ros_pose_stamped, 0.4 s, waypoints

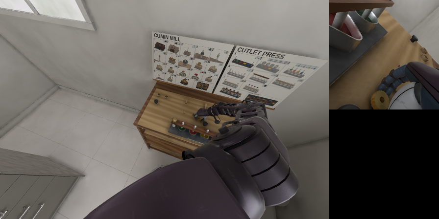R 320 -458 24, 0 0 -100, 76 65 0, 34, tips 13 16 104, 20 62 105, 5 63 105, -8 34 56, -18 33 50. Base. Head -30 57. Camera 110 -38 765, 47 -27 -84, -50 -87 0
pose: {position: {x: 0.3201, y: -0.4580, z: 0.0242}, orientation: {x: 0.419, y: 0.908, z: 0.000, w: 0.003}}
gripper: {position: 0.0341}
thumb: {thumb_x: 0.0127, thumb_y: 0.0159, thumb_z: 0.1044}
index: {index_x: 0.0200, index_y: 0.0617, index_z: 0.1052}
middle: {middle_x: 0.0049, middle_y: 0.0635, middle_z: 0.1054}
ring: {ring_x: -0.0081, ring_y: 0.0339, ring_z: 0.0557}
little: {little_x: -0.0178, little_y: 0.0331, little_z: 0.0498}
base: {forward: 0.0000, left: 0.0000, turn_left: 0.000}
head: {pan: -0.520, tilt: 0.999}

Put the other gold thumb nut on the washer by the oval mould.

pose: {position: {x: 0.3202, y: -0.4578, z: 0.0235}, orientation: {x: 0.419, y: 0.908, z: 0.000, w: 0.002}}
gripper: {position: 0.0117}
thumb: {thumb_x: 0.0127, thumb_y: 0.0219, thumb_z: 0.1046}
index: {index_x: 0.0200, index_y: 0.0536, index_z: 0.1053}
middle: {middle_x: 0.0049, middle_y: 0.0558, middle_z: 0.1055}
ring: {ring_x: -0.0082, ring_y: 0.0340, ring_z: 0.0557}
little: {little_x: -0.0173, little_y: 0.0331, little_z: 0.0492}
base: {forward: 0.0001, left: 0.0002, turn_left: 0.000}
